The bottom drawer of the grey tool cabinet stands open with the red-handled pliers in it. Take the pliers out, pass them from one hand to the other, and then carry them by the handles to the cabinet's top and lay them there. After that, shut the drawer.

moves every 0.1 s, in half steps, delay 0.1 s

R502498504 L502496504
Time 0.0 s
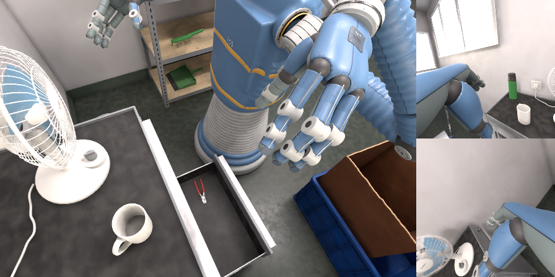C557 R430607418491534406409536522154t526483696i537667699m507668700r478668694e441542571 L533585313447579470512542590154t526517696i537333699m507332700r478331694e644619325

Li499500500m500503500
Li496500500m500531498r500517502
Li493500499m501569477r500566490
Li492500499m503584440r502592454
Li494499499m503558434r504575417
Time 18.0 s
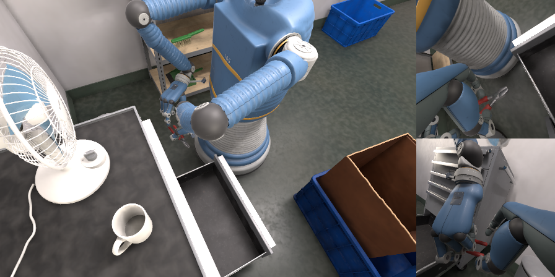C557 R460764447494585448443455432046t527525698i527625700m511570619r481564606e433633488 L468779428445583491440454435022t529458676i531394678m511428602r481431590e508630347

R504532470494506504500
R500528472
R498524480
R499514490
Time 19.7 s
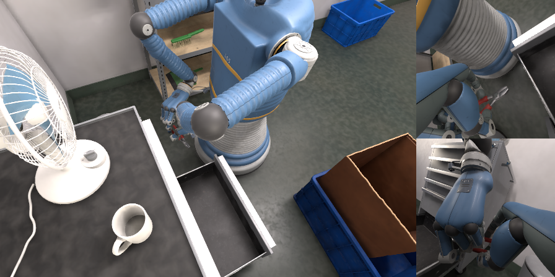C557 R460773439490583446441451435028t526538698i527614700m511570619r481565606e435644486 L468779428445583491440454435022t530458676i531394678m511428602r481431590e508631346

Rt503537490i505467491m500499495r500500495
Ri505466491m500500495r500500495
Rm500500495r500501495
Ri505466490m500500495r500501496
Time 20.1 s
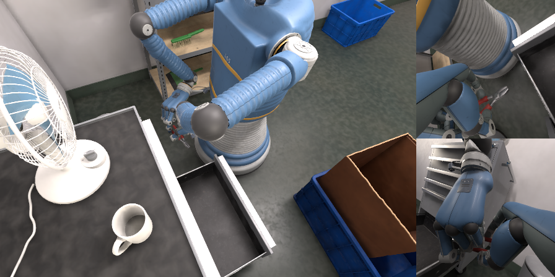C557 R460773439490583446441451435025t526540698i527613700m511569612r481565599e435644486 L468779428445583491440454435022t530458676i531394678m511428602r481431590e508631346

Rm500500495r500501496
Rm500500495r500501496
Rm500500495r500501496
hold
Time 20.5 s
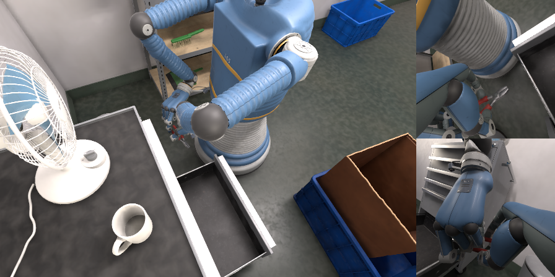C557 R460773439490583446441451435025t526540698i527613699m511569605r481567593e435644486 L468779428445583491440454435022t530458676i531394678m511428602r481431590e508631346

Rm500502497r500502497
Lt501483495i503518493
Lt500494499i501506498
Lt500501500i500499500
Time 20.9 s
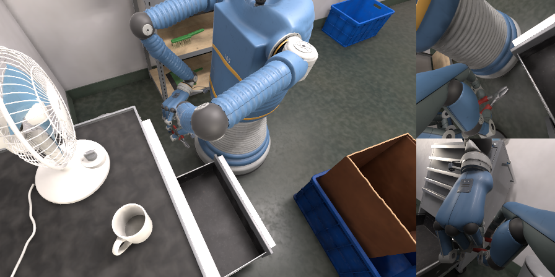C557 R460773439490583446441451435026t526540698i527613699m511571602r481569590e435644486 L468779428445583491440454435022t530459676i531394678m511428602r481431590e508631346

Lt500502500i500498500
Lt500503499i500497499
Lt500503500i500497500
Lt498505507i498493508m500502508r500502507
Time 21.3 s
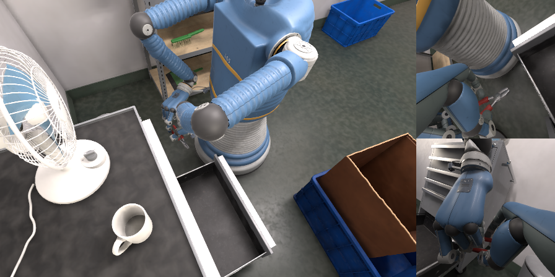C557 R460773439490583446442451435026t525540698i527613699m511571601r481569590e435644486 L468779428445583491440454435027t530462676i531391678m511428602r481431590e508630346

Lt498504508m500503511r500502508
Rt505536489m500501500 Lt495503506i498496506m500502512r500502509
Lt498502503m500499509r500501508
Lm500499506r500502508
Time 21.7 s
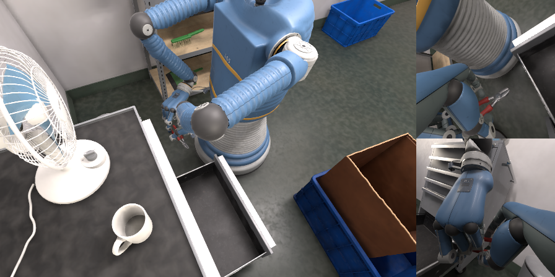C557 R460773439490583446442451435027t525540698i527613699m511572601r481569590e435644486 L468779428445583491440454435033t526467684i528383687m511431614r482434600e508630346

Lt500501500r500501505
L504496502t501500499m499500502
L520480498r500500501
L540464495
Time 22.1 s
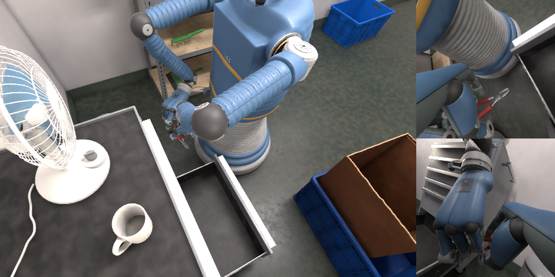C557 R460773439490583446442451435027t525540698i527613699m511572601r481569590e435644486 L468779428445583491440454435035t527468685i528383687m511430619r482435606e508630346

L561448487496506498500
L577448480492512497500
L586462473486522495500
R498492502 L590482467479528492500
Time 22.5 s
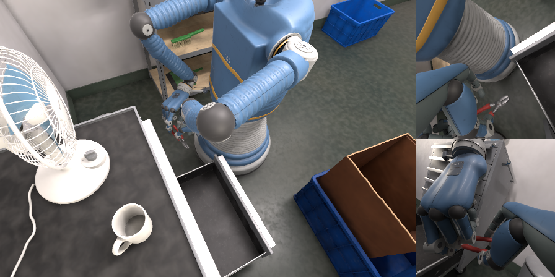C557 R460773439490583446442451435027t525540698i527613699m511572601r481569590e435644486 L479771425445583492437452439035t528467685i528383687m510430619r482436606e514622342

R488466501502494498500 L587502465477534490500
R474434500506488498500 L585512465475536488500
R462406499508482495500 L583520463475536486500
R458390499510480495500 L583524463475534486500
